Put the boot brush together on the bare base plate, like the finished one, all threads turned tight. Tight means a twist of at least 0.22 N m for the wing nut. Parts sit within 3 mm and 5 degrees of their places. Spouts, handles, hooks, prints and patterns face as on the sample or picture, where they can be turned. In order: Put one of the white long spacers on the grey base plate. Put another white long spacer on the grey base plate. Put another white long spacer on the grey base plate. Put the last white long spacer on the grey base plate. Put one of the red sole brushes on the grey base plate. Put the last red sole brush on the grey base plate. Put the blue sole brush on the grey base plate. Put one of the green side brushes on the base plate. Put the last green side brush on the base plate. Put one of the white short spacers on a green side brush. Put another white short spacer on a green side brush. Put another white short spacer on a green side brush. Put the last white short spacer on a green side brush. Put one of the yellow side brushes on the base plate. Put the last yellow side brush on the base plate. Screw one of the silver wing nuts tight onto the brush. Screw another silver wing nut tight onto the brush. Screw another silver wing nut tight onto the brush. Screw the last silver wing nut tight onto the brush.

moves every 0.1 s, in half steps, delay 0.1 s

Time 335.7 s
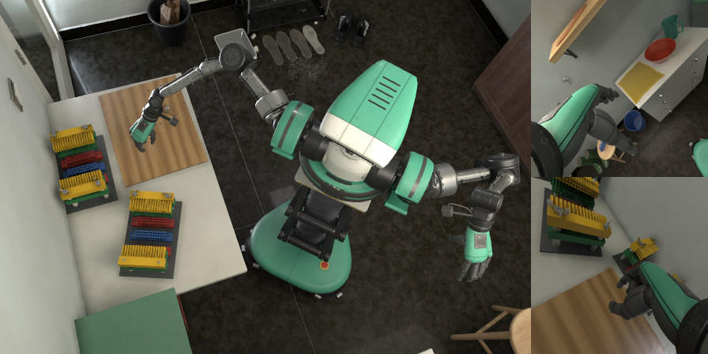C565 R414908469501600499431500428018t516524625i515570626m507543574r490541566l479539560e501821503 L659822332500600500494500600096t515512623i521394624m504394625r487393622l472396602e710822404

R516528611502528501500
R516528611502528501500
R517528610500528500500
R517528610500528500500
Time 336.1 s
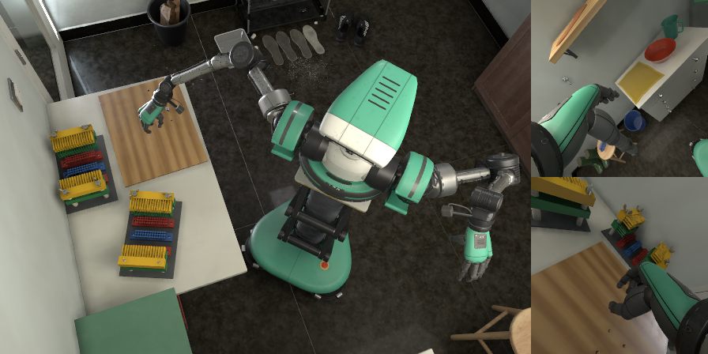C565 R418915492500600499418500443018t516524625i515570626m507543574r490541566l479539560e509826507 L659822332500600500494500600096t515512623i521394624m504394625r487393622l472396602e710822404

R518528612503528499500
R516528611503528499500e511526505
R516526603502526501500e514532504
R513524586500522500500e513540501
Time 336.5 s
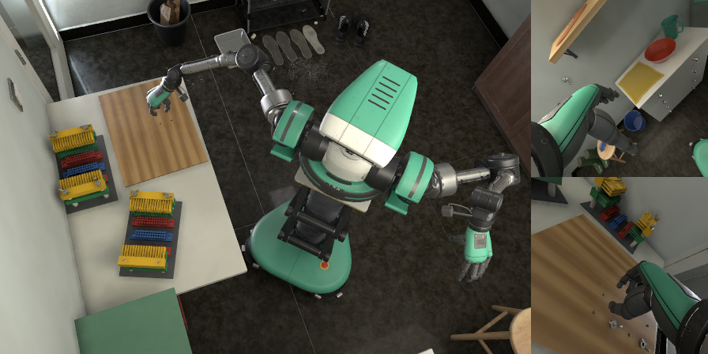C565 R421921515501600499408500461018t516524625i515570626m507543574r490541566l479539560e512832509 L659822332500600500494500600096t515512623i521394624m504394625r487393622l472396602e710822404

R510524564500516500500
R506528538502510501500
R503528517
R500514504
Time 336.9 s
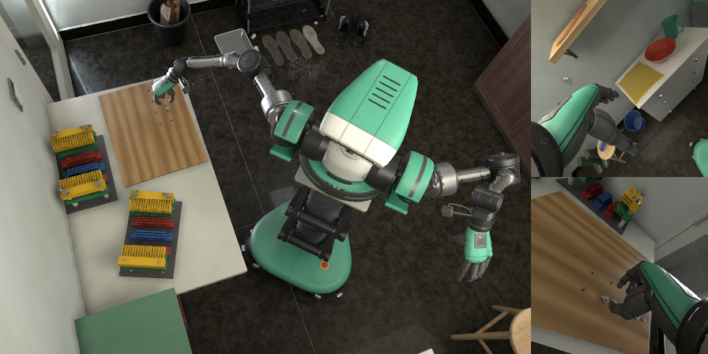C565 R424927526500600499405500470018t516524625i515570626m507543574r490541566l479539560e513840508 L659822332500600500494500600096t515512623i521394624m504394625r487393622l472396602e710822404

R498504499
hold
hold
R504512497498502499500
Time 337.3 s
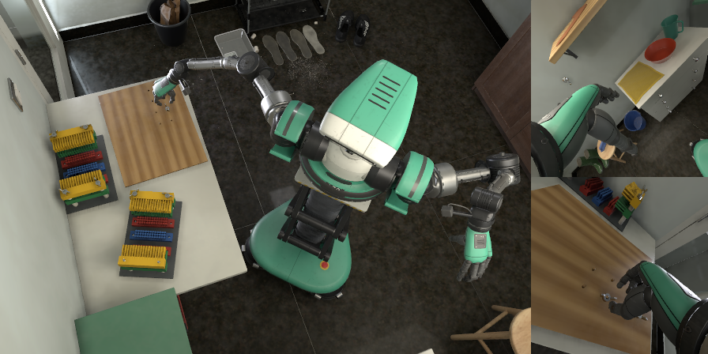C565 R423928526500600499405500470018t516524625i515570626m507543574r490541566l479539560e513840508 L659822332500600500494500600096t515512623i521394624m504394625r487393622l472396602e710822404

R506524496
R504534497
R503536499499500502500
R501532498
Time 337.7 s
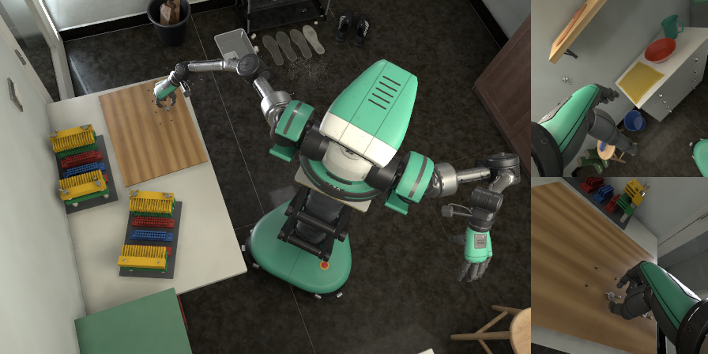C565 R424933526501600498404500471018t516524625i515570626m507543574r490541566l479539560e512845507 L659822332500600500494500600096t515512623i521394624m504394625r487393622l472396602e710822404

R500524500
R500512500e500518496
R500504500
Rt499501500
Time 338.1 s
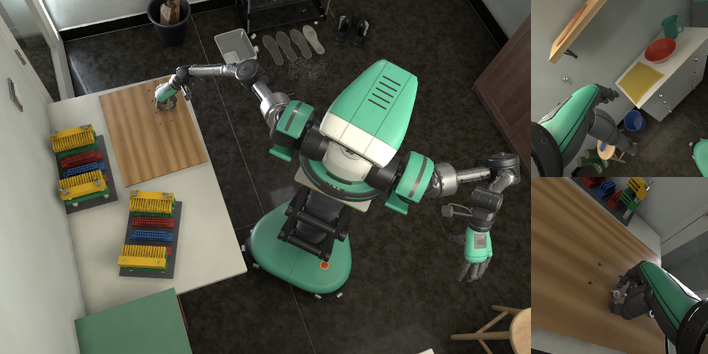C565 R424937526500600498404499471018t516524625i515570626m507543574r490541566l479539560e512849506 L659822332500600500494500600096t515512623i521394624m504394625r487393622l472396602e710822404

hold
Rt499504500i500496500
Rt499507500i500493500
hold
Rt500507499i501492499
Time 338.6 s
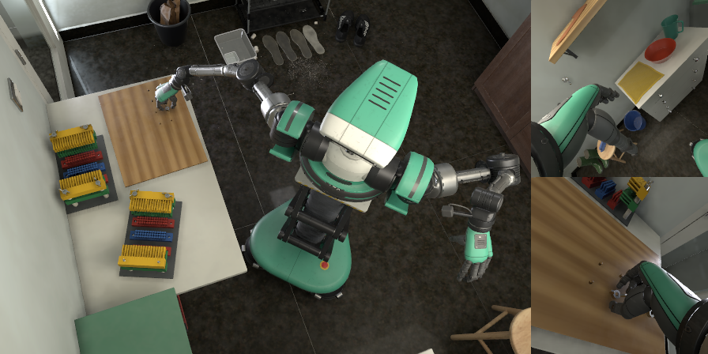C565 R424937526500600498404499471013t515527625i515566626m507543574r490541566l479539560e512849506 L659822332500600500494500600096t515512623i521394624m504394625r487393622l472396602e710822404

Rt500508499i501493499
Ri500498499
Rt500505500
Rt500503499i500497499
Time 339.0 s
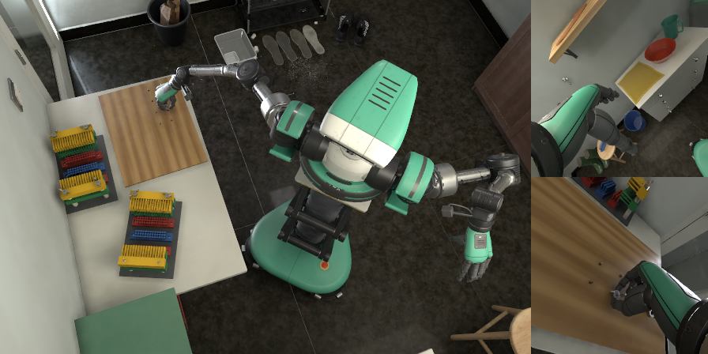C565 R424937526500600498404499471006t515532625i515562625m507544574r490541566l479539560e512849506 L659822332500600500494500600096t515512623i521394624m504394625r487393622l472396602e710822404

Rt500506498i501492498m500500498r500500498l500501498
Rt501508497i502489497m500500497r500500497l501500497
R498500499m500500497l501500497
R500484500i501491498m500500497r500500497l501500497
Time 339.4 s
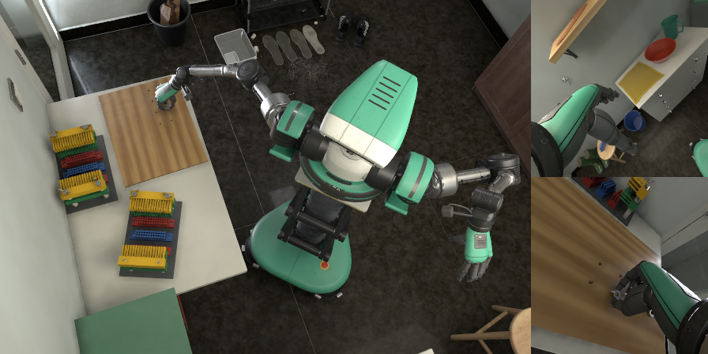C565 R424937526500600498404499471004t515533624i516560625m507544572r490541563l479539558e512849506 L659822332500600500494500600096t515512623i521394624m504394625r487393622l472396602e710822404

R501464498i501492498m500500497r500500497
R501438494500498500500m500500497l500500498
R501422485500496500500m500500497r500500497l500500498
R502418463500490500500
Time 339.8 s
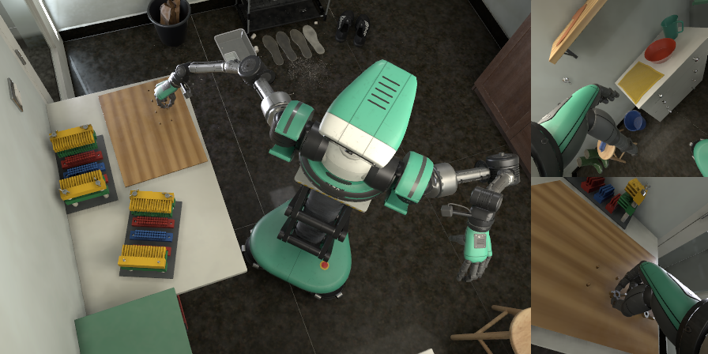C565 R424929525500600498405499470004t515533624i516560625m507544568r490540560l479539555e515840509 L659822332500600500494500600096t515512623i521394624m504394625r487393622l472396602e710822404

R504428440500482500500m500500497r500501497l500501498
R505448414500476500500e512444508
R506464399500472500500m500500497l500501498e503458504
R505476390498468499500e498468499
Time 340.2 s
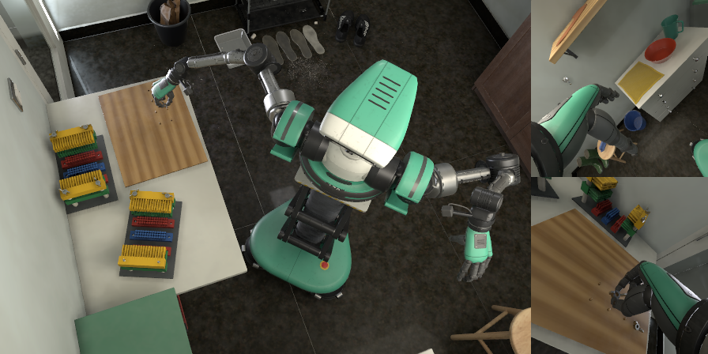C565 R425915512500600499409499458004t515533624i516560625m507544565r490541557l479540552e518828511 L659822332500600500494500600096t515512623i521394624m504394625r487393622l472396602e710822404

R505478390498468499500m500501498r500501499l500501499
R505480390498468499500
R506482388500468500500
R506480388500468500500r499501499
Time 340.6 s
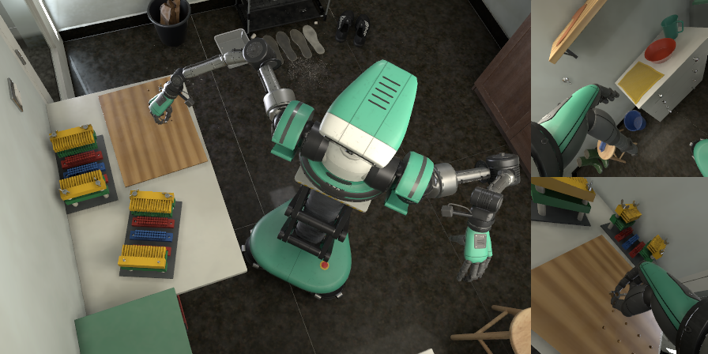C565 R426911489500600499421499438005t515533624i516560625m507545563r490542557l478541551e516823510 L659822332500600500494500600096t515512623i521394624m504394625r487393622l472396602e710822404

R506480388498468499500
R505480390498468499500
R505480390498468499500e464484483
R508480389500470500500e458486480
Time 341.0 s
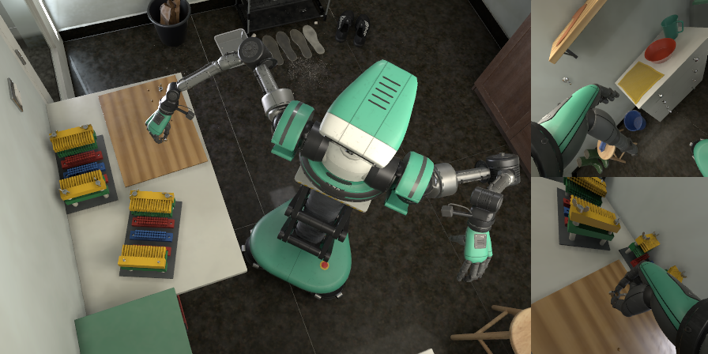C565 R427906466500600499437499422005t515533624i516560625m507545563r490543556l478541551e510820508 L659822332500600500494500600096t515512623i521394624m504394625r487393622l472396602e710822404

R508480389500470500500e457490478
R505480390500468500500
R505482390500468500500
R506480388498468499500
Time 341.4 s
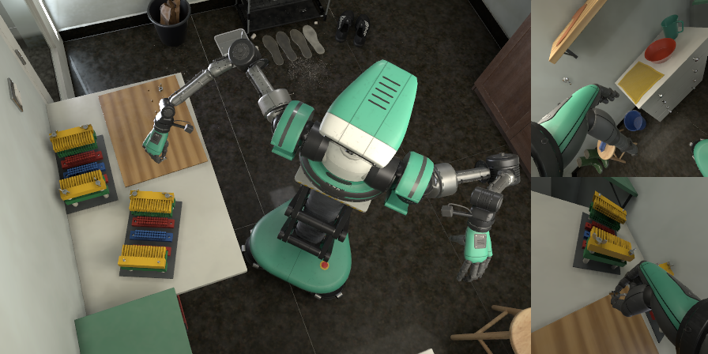C565 R428902444500600500456500410005t515533624i516560625m507545563r490543556l478541551e501819503 L659822332500600500494500600096t515512623i521394624m504394625r487393622l472396602e710822404

R506480388498470499500
R505478390500468500500
R507480391500468500500
R507480391500468500500
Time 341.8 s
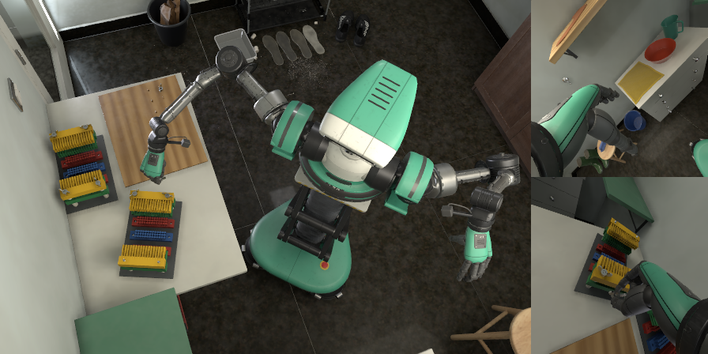C565 R429898421500600500478500403005t515533624i516560625m507545563r490543556l478541551e489821494 L659822332500600500494500600096t515512623i521394624m504394625r487393622l472396602e710822404

R506480388498470499500
R506480388497470501500
R506480388499468502500
R507480391500468500500
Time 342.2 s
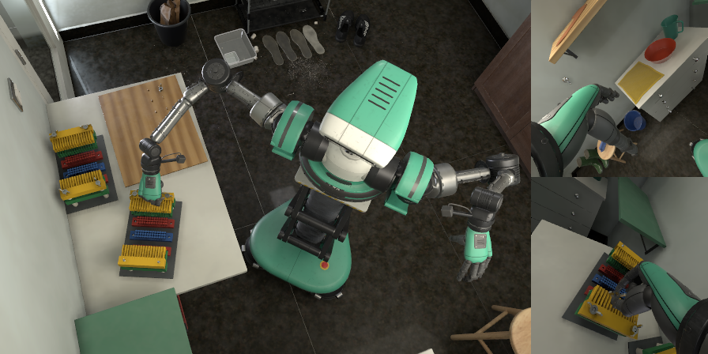C565 R431894398500600500500500400005t515533624i516560625m507545563r490543556l478541551e478825482 L659822332500600500494500600096t515512623i521394624m504394625r487393622l472396602e710822404

R505480390500470500500
R506480388499470502500
R506478388499468502500
R507480391500468500500
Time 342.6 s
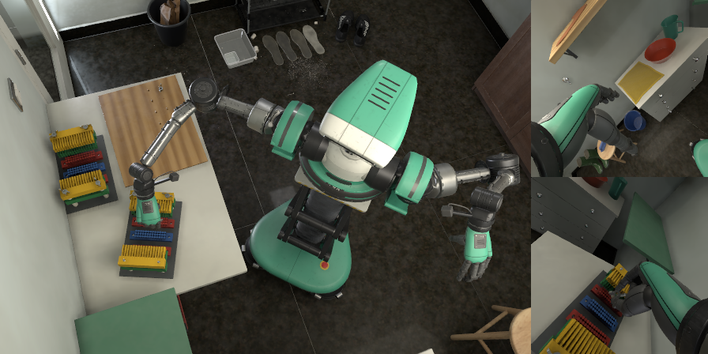C565 R431890375500600500522500402005t515533624i516560625m507545563r490543556l478541551e469830463 L659822332500600500494500600096t515512623i521394624m504394625r487393622l472396602e710822404

R507482395500470500500
R506492408500474500500
R504506427499480502500
R502532453499488502500
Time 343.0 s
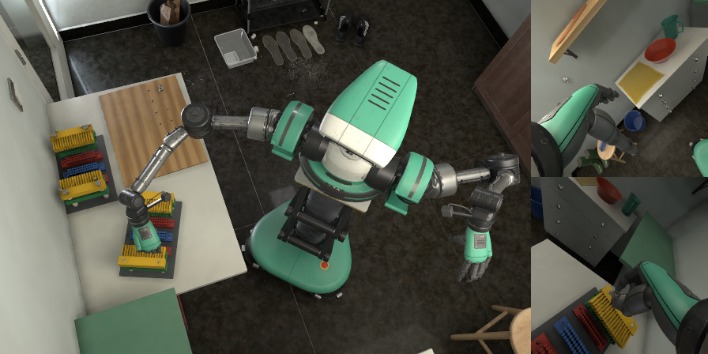C565 R432887355500600500542500409005t515533624i516560625m507545563r490543556l478541551e466834442 L659822332500600500494500600096t515512623i521394624m504394625r487393622l472396602e710822404

R502554477499494502500e500512462
R501560494500496500500
R499550497
R499538502
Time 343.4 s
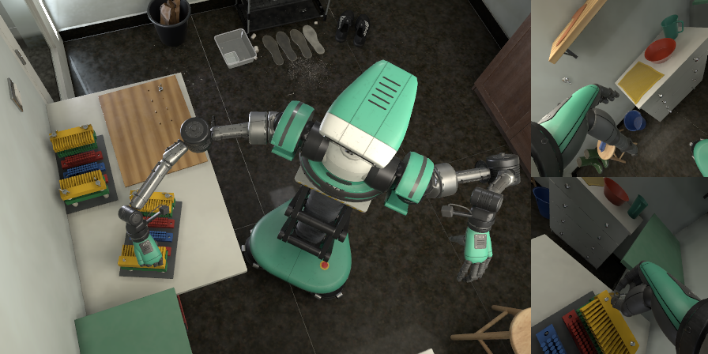C565 R432897350500600500546500411005t515533624i516560625m507545563r490543556l478541551e466837436 L659822332500600500494500600096t515512623i521394624m504394625r487393622l472396602e710822404

R500522500
hold
hold
hold
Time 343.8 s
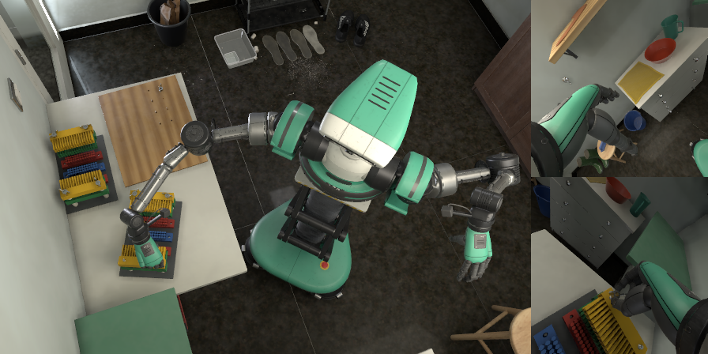C565 R432901350500600500546500411005t515533624i516560625m507545563r490543556l478541551e466838435 L659822332500600500494500600096t515512623i521394624m504394625r487393622l472396602e710822404

R497504501
R496508500500502500500
R497512501
R499510502
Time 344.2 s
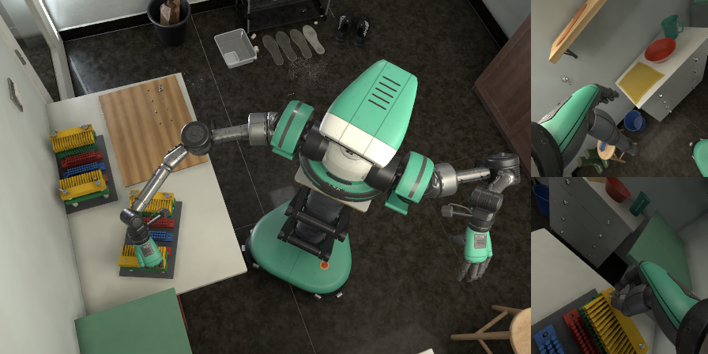C565 R432903350500600500545500411005t515533624i516560625m507545563r490543556l478541551e466839435 L659822332500600500494500600096t515512623i521394624m504394625r487393622l472396602e710822404

R500510500
R500510500t502508498
hold
hold
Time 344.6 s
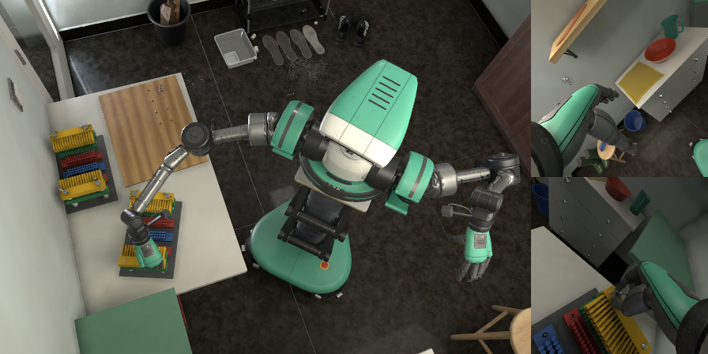C565 R432904350500600500545500411005t515533624i516560625m507545563r490543556l478541551e467840435 L659822332500600500494500600096t515512623i521394624m504394625r487393622l472396602e710822404

R500504500
hold
Rt502506498i501494498
R500500500t500502500i500498500
R497498501t500499500i500501500
R478494505t500499500i500501500
R456490513t500498500i500502500
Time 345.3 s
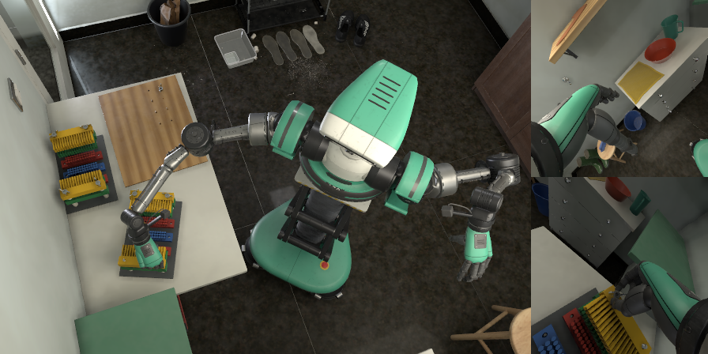C565 R431904350500600500546500411007t515532624i516561626m507545563r490543556l478541551e467840434 L659822332500600500494500600096t515512623i521394624m504394625r487393622l472396602e710822404

R456492532t500497500i500501499
R470496550t500494500i500503499m500500502r500499501l500499501
R498500556t500490500i500507499m500499506r501497503l501498503
R525500550t500490500i500508499m500498507r500498506l501498505
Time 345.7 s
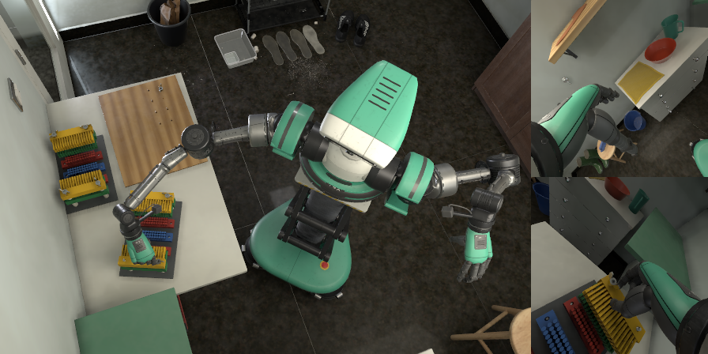C565 R424903357500600500545500411016t515527624i515570626m507545564r490542557l478541552e466839437 L659822332500600500494500600096t515512623i521394624m504394625r487393622l472396602e710822404

R545500521i501506499m499499507
R551500491i501503499m499500505r500500503
R538500462m500500504r500500502l500500502
R513500449r500500502
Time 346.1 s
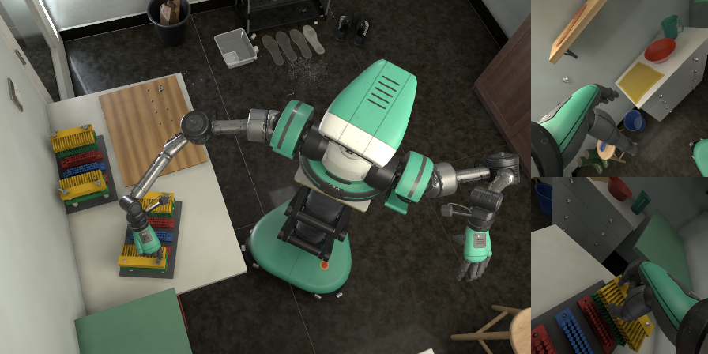C565 R432903360500600500545500411025t515519624i515575624m506543572r490540562l479539556e466838444 L659822333500600500494500600096t515512623i521394624m504394625r487393622l472396602e710822404

R482500454i500504501m500500501r500500502l500500502e501506441
R459502470r500500502e503504437
R452500499r500500502l501500502
R459500527
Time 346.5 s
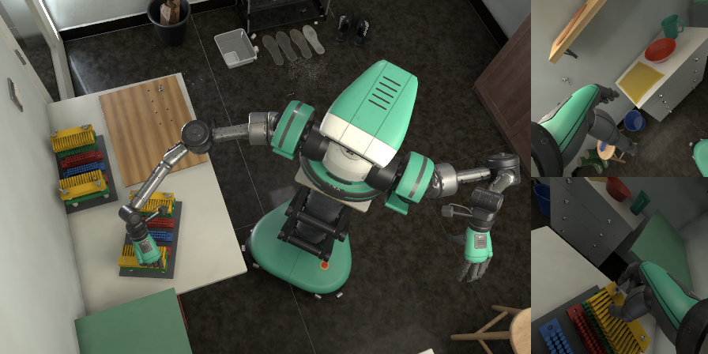C565 R428903352500600500546500411027t515519624i516579625m506543574r490540565l478539558e467840433 L659822332500600500494500600096t515512623i521394624m504394625r487393622l472396602e710823404

R482500547i499498500r500500501
R507500552i499495500
R534500536i500493500
R551500513i502491500
